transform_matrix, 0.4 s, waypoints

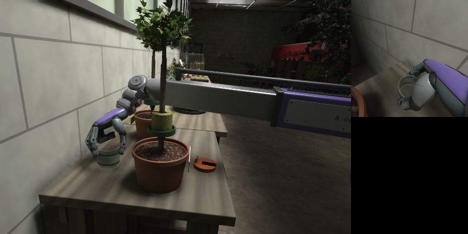R 841 142 906, -29 41 -87, 82 57 0, 54, tips 15 9 123, 24 76 123, 6 80 123, -8 29 71, -16 30 61. Base. Camera 507 596 1180, 27 -92 -29, -95 -30 5
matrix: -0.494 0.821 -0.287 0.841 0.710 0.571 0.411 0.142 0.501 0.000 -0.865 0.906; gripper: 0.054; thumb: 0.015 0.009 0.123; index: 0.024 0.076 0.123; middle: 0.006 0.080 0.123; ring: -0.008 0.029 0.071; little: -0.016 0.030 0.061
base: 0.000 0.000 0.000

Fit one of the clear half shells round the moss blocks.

matrix: -0.488 0.826 -0.284 0.837 0.715 0.564 0.413 0.136 0.501 -0.002 -0.865 0.910; gripper: 0.040; thumb: 0.016 0.023 0.121; index: 0.023 0.069 0.122; middle: 0.006 0.074 0.122; ring: -0.008 0.028 0.066; little: -0.016 0.030 0.060
